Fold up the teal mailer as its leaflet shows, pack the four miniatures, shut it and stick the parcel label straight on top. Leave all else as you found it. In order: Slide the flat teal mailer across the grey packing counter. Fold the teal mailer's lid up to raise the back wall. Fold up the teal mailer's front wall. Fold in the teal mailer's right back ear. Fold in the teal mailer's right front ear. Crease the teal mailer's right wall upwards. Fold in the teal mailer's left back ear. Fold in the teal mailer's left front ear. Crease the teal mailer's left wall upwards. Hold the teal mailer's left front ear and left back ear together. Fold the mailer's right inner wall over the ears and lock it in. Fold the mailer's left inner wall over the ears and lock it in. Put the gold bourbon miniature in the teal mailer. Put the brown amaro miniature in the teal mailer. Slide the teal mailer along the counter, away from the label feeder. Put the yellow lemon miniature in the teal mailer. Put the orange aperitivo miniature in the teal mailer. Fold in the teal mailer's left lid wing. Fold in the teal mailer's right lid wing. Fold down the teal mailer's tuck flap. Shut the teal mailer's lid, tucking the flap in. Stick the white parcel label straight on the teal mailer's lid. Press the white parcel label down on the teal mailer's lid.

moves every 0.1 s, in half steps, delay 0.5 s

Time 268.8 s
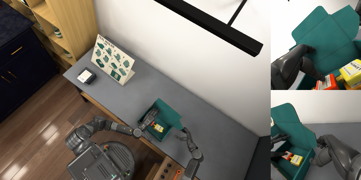C566 R611808295439565545559500581054t515513624i521584625m504581625r488581622l473583609e586773185 L570816330549568555456574449096t515513623i521395624m504393625r487393622l472396602e458801312

R455496548502532499500
R466496556502534499500
R478498561500534500500i502498500 Lm501500500
R490500559500532500500
R499504555500530500500
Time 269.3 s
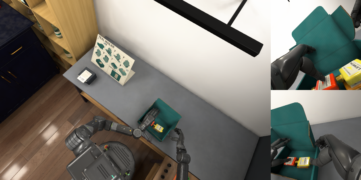C566 R599807297451565559577500564053t515513624i520581625m504581625r488581622l473583609e585772177 L569817330549568555456574449096t515513623i521395624m504393626r487393622l472396602e458801312

R504506543500524500500i501502500 Lt500513494
R507506535500518500500i500503501 Lm499500500
R505504522i500504501
Lt499513494
Ri500503500
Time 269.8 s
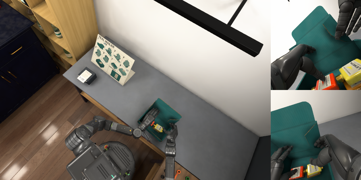C566 R591806309469564570591500540050t515513624i521576625m504581625r488581622l473583609e575787188 L569817330549568555456573449096t516512623i521395624m504394626r487393622l472396602e458801312

Ri500504500 Lt499512495
Ri499504500 Lt499511495
R504502503497498499500i499504500
R502500481497486499500i499504500e525478469
R502498456498472501500i500504500e544458437
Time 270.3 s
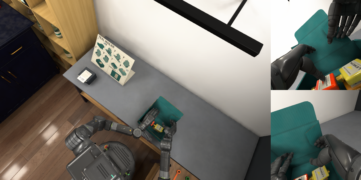C566 R592807316478564574596500528051t515513624i522578626m504580625r488581622l473583609e569792196 L569817330549568555456573449096t516512623i521395624m504394626r487393622l472396602e458801312

R508496446498468501500e550446427
R515498451500470500500e546444438
R517500459500472500500
R521500462500472500500
R525500467498472501500
R534502474498472501500i500500499
R538502478500474500500i500498499
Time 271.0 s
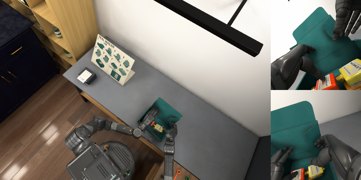C566 R592806307466564569590500544053t515513624i521581626m504580625r488581622l473583609e578783185 L569817330549568555456573449096t515512623i521395624m504394626r487393622l472396602e458801312

R539500480500476500500i500498500 Lt500511496
R525500487500482500500 Lm501499500
R509498495
hold
Lt500511495m500499499
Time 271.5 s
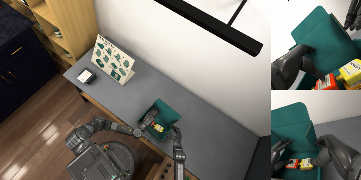C566 R597807299453565560578500562053t515513624i521582625m504580625r488581622l473583609e586771178 L569817330549568555456573449096t515511623i521395624m504394626r487393622l472396602e458801312

hold
hold
hold
R498500505
hold
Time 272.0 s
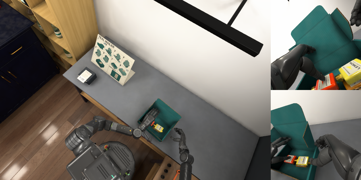C566 R602807295446564554570500571053t515513624i521581625m504580625r488581622l473583609e588768178 L569817330549568554455573448096t515511623i521395624m504394626r487393622l472396602e458801312

R500500504
hold
Lt500511496m499499501
Lt500510496
R502492499498500496500t500495500i500505500m500505500r500505500l500505500 L496512505
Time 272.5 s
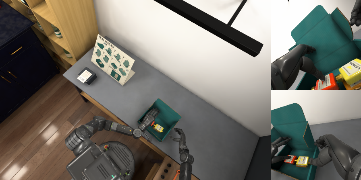C566 R602807296446564554570500571052t515513624i521581625m504580625r488581622l473583609e588768178 L569817330549568555455573449096t515511623i521395624m504394625r487393622l472396602e458801312

R505478493495500487500t500489500i500511500m500511500r500510500l500507500 L493494504
R510458484492498475500t500484500i500515500m500516500r500515500l500511498 L489472497t500496500i500505501m500505500r500505500l500504502
R509442475488496468500t500483500i500517500m500517500r500516500l500512496 L480452483t499486501i500510501m500510499r500511500l501508504
R509426470488498464500t501484499i500512500m500516500r500513500l500510495 L466440468497502499500t500482504i500512501m500511500r500511500l501508504
R509418475487498462500i500507499r500508500l500508496e515448477 L445440454488506504500t500487502i500505500m500511500r500511500e468502508
R510408488489500461500i500504499r500506500l499507497 L429448454476510510500i500504500m500505500r500504500l500505502e453498518
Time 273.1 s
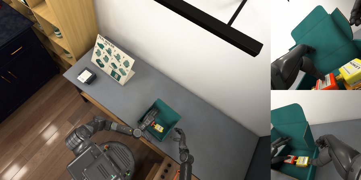C566 R602806295447566554570499571057t515511624i521583626m504583625r488584622l472586609e588767178 L569817330549568555455573449096t516511623i521395624m504394626r487393622l472396602e458801312

R513394507490502460500l500503498 L413468462464518514500i500503500m500504500r500504500l500502501e432492529
R514386522494506463500l500502499 L404486489458524515500t500501500i500505500l500502501e409476547
R515384533498506465500 L400496525458528515500t500503499i500501500r500501500e387452572
R513386538499506467500 L404498554462528513500t500497500i500501500m500501500e374420588
R512388541499506467500 L409500572465528511500t500484499i500506500m500504499e370394592
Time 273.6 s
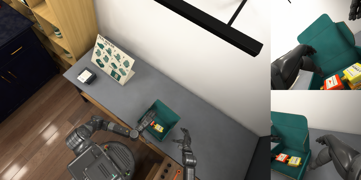C566 R607789289471584545567484573096t515488623i521601626m504606625r488604622l472603603e592755172 L560804321548573548451568445075t515496626i521406626m504407626r488407622l473405607e451801314

R504404552500508466500 L420500580468530512500t500502500i500499500m500501500e380372585
R488440572499510464500 L429504589470530516500t500503499i500498500e400358577
R471482592499510467500 L441504591473528517500m500498500
R459522598497510472500 L455506587476524515500m500499500
R454548598500510478500 L466504574481522512500t500501500
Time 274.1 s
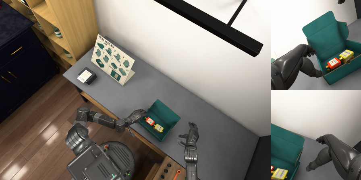C566 R611764295497590543563468571096t516488623i521604625m504606625r488607622l472604602e595748179 L538803324546588514434544440072t515497625i521410626m504409625r488408622l473407608e430793326

R453562592502510478500 L475504556487516509500
R457562583509508478500e467546585 L482500539492512506500
R465558568512506476500 L490500516495506503500
R475550547516502478500
R483540529516500483500
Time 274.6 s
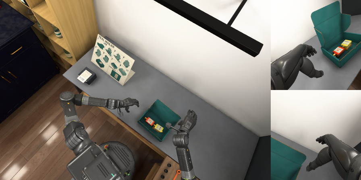C566 R606758318526587541558452566096t516488623i521604625m504606625r488607622l472605602e595749206 L522805346533593482415521451073t515497624i521409626m504409625r488408622l473407608e407758344

R490526516512500489500
R497512506506500495500
Rt499500500
R501498497502500499500 L499498498
hold
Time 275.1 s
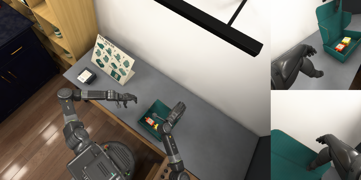C566 R599771334542577548551436558096t516488623i521604625m504606625r488607622l472605602e588760220 L520806351530592476412516455073t515497624i521409626m504409625r488408622l473407608e406754345

Rt500501500
hold
hold
R502496495
R503494492 L497496495
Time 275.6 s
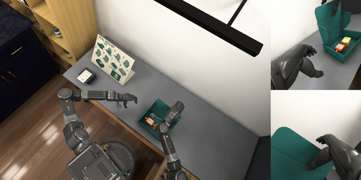C566 R598773335544574550549433556096t515487623i521604625m504606625r488607622l472605602e586762221 L520806351530592476412516455073t515497624i521409626m504409625r488408622l473407608e407754345

hold
R501496493
R500498496
hold
hold
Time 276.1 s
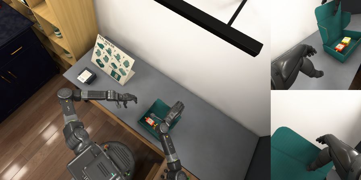C566 R598773335544574550549433556096t515487623i521604625m504606625r488607622l472605602e586762221 L520806351530592476412516455073t515497624i521409626m504409625r488408622l473407608e406754345

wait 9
Rt500501500
hold
Rt500502500
Rt501504501
hold
hold
hold
Rt500502500
hold
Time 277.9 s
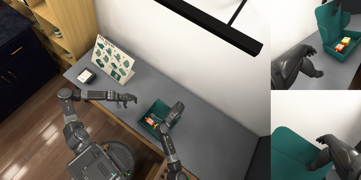C566 R599773335544574550549433556096t515488623i521604625m504606625r488607622l472605602e587762220 L519805351530592476412516455073t515497624i521409626m504409625r488408622l473407608e406754345

hold
hold
Rt500502501
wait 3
Rt500501500
hold
hold
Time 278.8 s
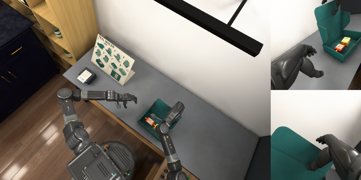C566 R599773335544574550549433556096t516491623i521604625m504606625r488607622l472605602e587762220 L519805351530592476412516455073t515497624i521409626m504409625r488408622l473407608e406754345

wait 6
R501502497
R502528499504500495500
R502554499509500491500e486534491
R498550496514498488500
R495524491517500485500
R490506485519500484500
R486504482520500483500
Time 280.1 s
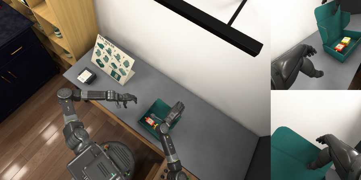C566 R599773335544574550549433556096t516492623i521604625m504606625r488607622l472605602e587762220 L519805351530592476412516455073t515497624i521409626m504409625r488408622l473407608e406754345

R485506481520500483500t501500500i500501500
R484512479520500483500
R484520477521500480500t501500500 L502498499
R483528475523500479500e480532483
R484540477524500481500i500498501l500498502 L502498499
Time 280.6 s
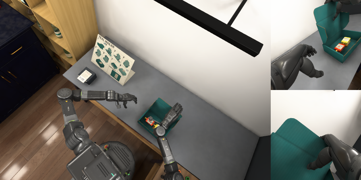C566 R598780333552562559541421547096t516492623i521605624m504606625r488607622l472605602e583772216 L519805351530592476412516455073t515497624i521409626m504409625r488408622l473407608e406754345

R488554481524500481500
R494564488520500483500t500499500i500494502l499496503
R499556494519500484500t499496500i500493503l499496503
R502536499519500485500i500494502l499496502
R503526501519500485500t499497500l500498501
